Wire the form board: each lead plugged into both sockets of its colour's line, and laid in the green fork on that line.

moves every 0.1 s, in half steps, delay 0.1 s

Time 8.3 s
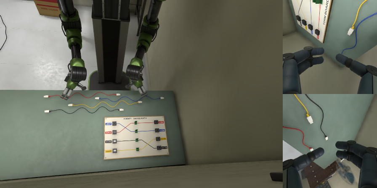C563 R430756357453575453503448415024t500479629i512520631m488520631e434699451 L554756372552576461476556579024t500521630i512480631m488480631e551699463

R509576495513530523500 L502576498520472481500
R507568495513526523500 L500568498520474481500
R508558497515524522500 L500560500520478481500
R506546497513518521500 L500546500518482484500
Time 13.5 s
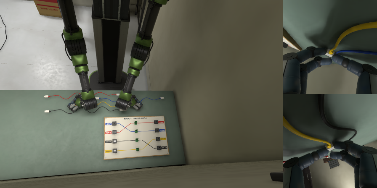C563 R431789356427567490487472405005t500488629i512515631m488506629e447695409 L555789368574567506467528590004t500513628i512485630m488498630e537693413

R504462503498500502500t500502499i500495497m500501500 L497462504494502499500
R505458505498500502500t500501500 L495458505494502499500
R505458505 L495456505494502499500t500499500
R504460503498498502500 L494460503
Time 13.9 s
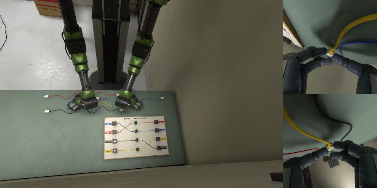C563 R432784356426567490487471405006t500488630i512515631m488507630e446697415 L554784368574567504467531589005t500514628i512486631m488498630e539696422

R502470502i500496498 L496470501496500499500i500502499
R502484502498500502500
R500494502
hold
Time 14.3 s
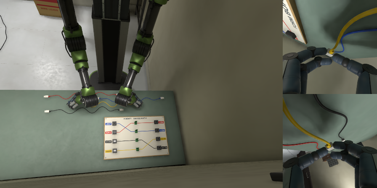C563 R432779356426566489488470405006t500488630i512515631m488507630e445697417 L554779367574567502468533589005t500514629i512486631m488498630e540697424

hold
R500498502
hold
R500498502 L501500504
hold
R500498502
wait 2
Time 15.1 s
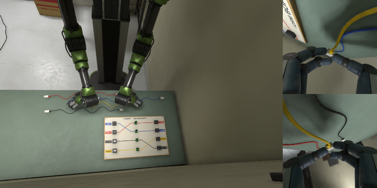C563 R432779356425566489487470405006t500488630i512515631m488507630e445697417 L554780368574567502468533589005t500514629i512486631m488498630e540697425

R504490498493498495500t500504498i500494498m500499500 L510492497492502503500t500497498i500504498m500501499
R511482489485496490500t500507496i500492496m500497498 L523482489485502508500t500494496i500506497m500503498
R521466473475496481500t500508495i500491495m500496498 L543466476477504511500t500493496i500507497m500504498
R531454462471496475500m500496498 L562452464473504513500
R540440449470498473500i500490495 L581440452473502513500i500508496
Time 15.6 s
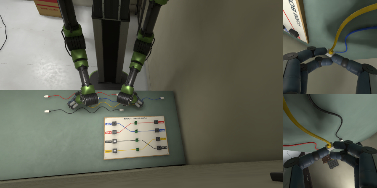C563 R434776353430569483487463408003t500490628i512515632m488504628e443698423 L557777365571570496467539586001t500511627i512485631m488501628e543698431

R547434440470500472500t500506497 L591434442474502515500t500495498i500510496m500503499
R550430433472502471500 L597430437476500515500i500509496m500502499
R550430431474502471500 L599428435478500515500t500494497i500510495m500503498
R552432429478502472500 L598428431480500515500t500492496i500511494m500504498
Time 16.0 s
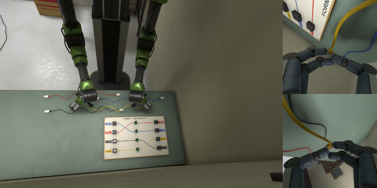C563 R442766343441575471480452415002t500490628i512515632m488503627e442699424 L571767356565575485464547581000t500511627i512486631m488502628e547699434

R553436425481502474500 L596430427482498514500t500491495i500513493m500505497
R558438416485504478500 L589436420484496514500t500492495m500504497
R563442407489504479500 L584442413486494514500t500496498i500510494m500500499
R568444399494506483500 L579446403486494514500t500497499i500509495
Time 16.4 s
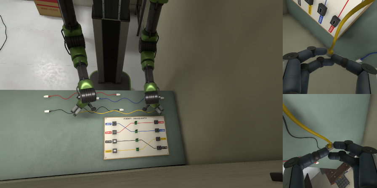C563 R451756331451580464472447420002t500490628i512515632m488503627e445697416 L586756344558579479458551575000t500510626i512488631m488503627e550697426

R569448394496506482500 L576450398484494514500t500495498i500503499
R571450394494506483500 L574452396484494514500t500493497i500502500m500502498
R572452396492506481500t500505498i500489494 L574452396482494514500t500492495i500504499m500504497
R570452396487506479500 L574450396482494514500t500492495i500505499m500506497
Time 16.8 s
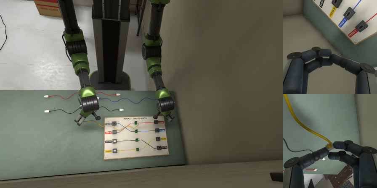C563 R460749316457582464465447423002t500490628i512515632m488503627e449693404 L597750329553581475453553570000t500507626i512495627m488501628e555694415

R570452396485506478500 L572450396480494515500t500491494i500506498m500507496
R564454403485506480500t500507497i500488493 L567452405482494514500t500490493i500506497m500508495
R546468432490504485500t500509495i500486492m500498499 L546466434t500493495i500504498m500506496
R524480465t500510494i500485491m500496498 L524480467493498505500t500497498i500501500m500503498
